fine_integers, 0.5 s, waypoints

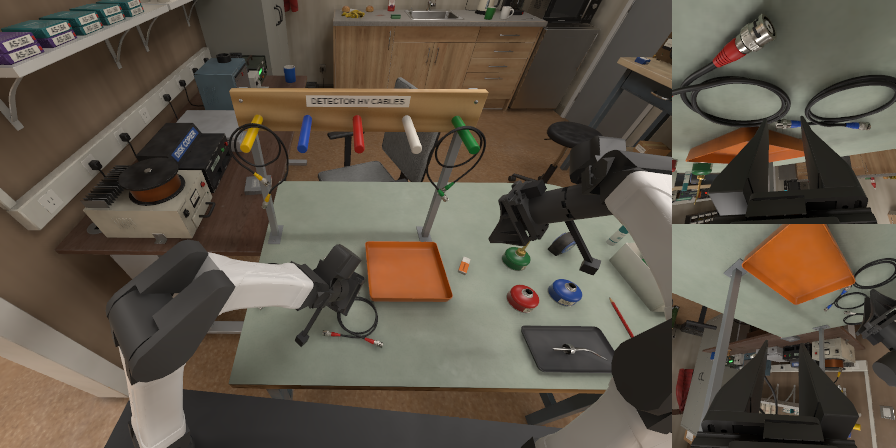R 458 -300 1064, 44 53 -72, -76 64 1, 33. L 396 25 836, 52 -30 -80, 50 87 0, 34. Head 5 46. Camera 34 7 1508, 69 6 -72, 9 -100 0
45778,-29999,106435,-10155,21951,4198,3273,39620,2464,83639,6501,24266,-2147,3400,882,8021

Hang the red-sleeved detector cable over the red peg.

45779,-29998,106436,-10155,21949,4197,3273,40776,2113,81343,6481,24184,-2182,3400,881,8022
